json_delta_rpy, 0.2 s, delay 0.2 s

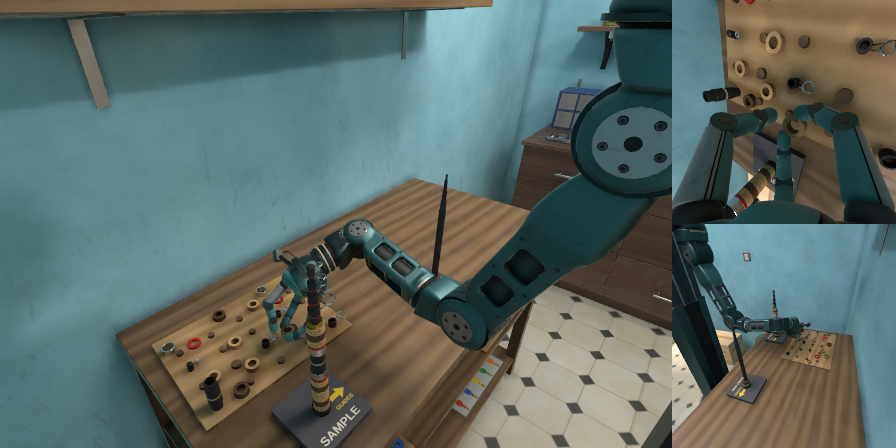R 542 79 74, 19 52 -83, -48 -69 -54, 26, tips 0 -18 150, 20 12 152, -20 12 152. Base. Camera 110 446 625, 53 -69 -49, -80 -60 -3

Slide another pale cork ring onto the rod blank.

{"arm": {"position": {"x": -3.2, "y": -31.6, "z": 30.3}, "rotation": {"roll": -0.5, "pitch": -0.5, "yaw": -3.8}, "grip": 0.08}}
